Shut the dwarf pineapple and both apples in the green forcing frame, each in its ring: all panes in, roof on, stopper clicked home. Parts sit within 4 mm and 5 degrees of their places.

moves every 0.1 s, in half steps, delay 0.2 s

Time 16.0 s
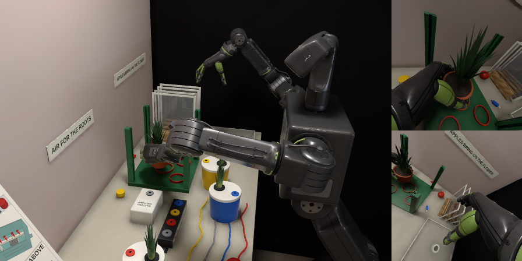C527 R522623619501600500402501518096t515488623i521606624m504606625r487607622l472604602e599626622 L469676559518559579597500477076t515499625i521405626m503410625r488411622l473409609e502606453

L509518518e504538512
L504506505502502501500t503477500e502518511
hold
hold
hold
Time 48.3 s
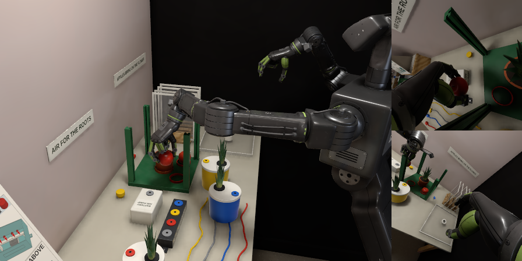C527 R584611605480598504404480518069t515505624i524589626m506589625r490541566l479539559e664621628 L477665532517598488590489542048t516486624i524423625m506423625r490458556l478458551e524602475

L523548537
L517532521
L509516508
hold
hold
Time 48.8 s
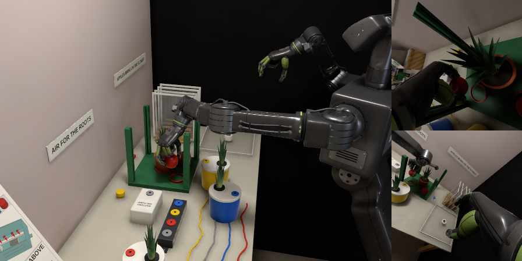C527 R584611605480598504404479518069t515505624i524589626m506589625r490541566l479539559e665621628 L481677545517598489588490547048t516486624i524423625m506423625r490458556l478458551e528609493

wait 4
L503496495
hold
hold
L502498497
hold
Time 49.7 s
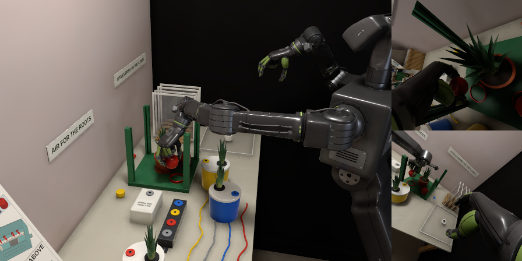C527 R584611606480598504404479518069t515505624i524589626m506589625r490541566l479539559e665621628 L481677545517598489588490547048t516486624i524423625m506423625r490458556l478458551e528610493

L503500499t500485498m500507499r500499500
L509516504
L519532508
L524544511
L523546513
L516542508
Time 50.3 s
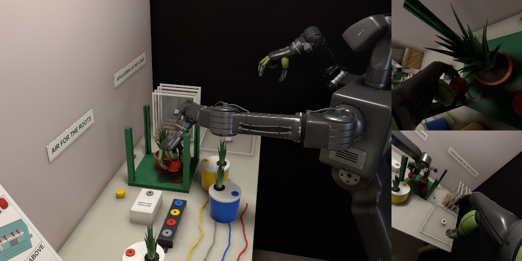C527 R584611605480598504404479518069t515505624i524589626m506589625r490541566l479539559e665621628 L484683546517598489588490547048t515486624i524423625m506422625r490457556l478458551e528612494

L508532503
L504522501
L501516498
L502514497
L502514497
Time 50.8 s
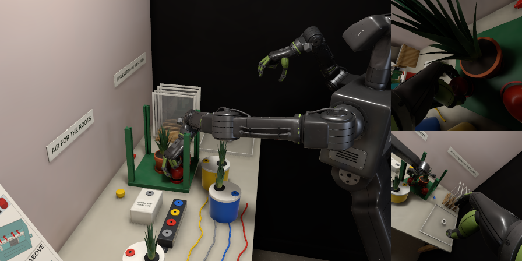C527 R584611606480598504404479518069t515505624i524589626m506589625r490541566l479539559e665621628 L486692548517598489588490547048t515486624i524423625m506422625r490457556l478458551e530618497

hold
hold
hold
Lt503485498m500508498
L504506498
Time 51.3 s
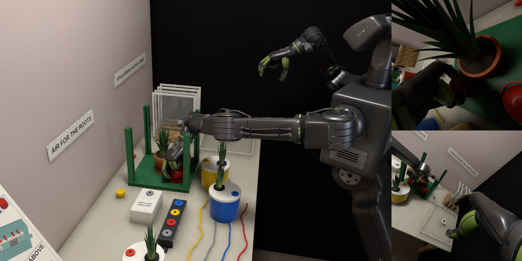C527 R584611606480598504404479518069t515505624i524589626m506589625r490541566l479539559e665621628 L486694548517598489588490547048t514486624i524423625m506422625r490457556l478458551e531619498

hold
hold
L503498499
L503492499
hold
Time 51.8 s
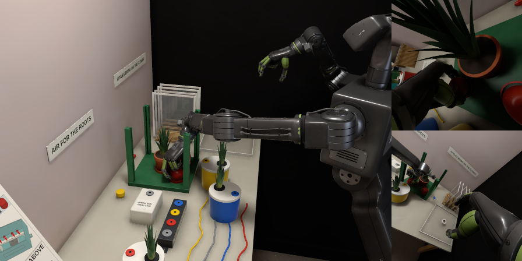C527 R584611606480598504404479518069t515505624i524589626m506589625r490541566l479539559e665621628 L486694548517598489588490547048t515486624i524423625m506423625r490457556l478458551e531619498

L502496501
L503500499
L503504499
L503504499
L503504499
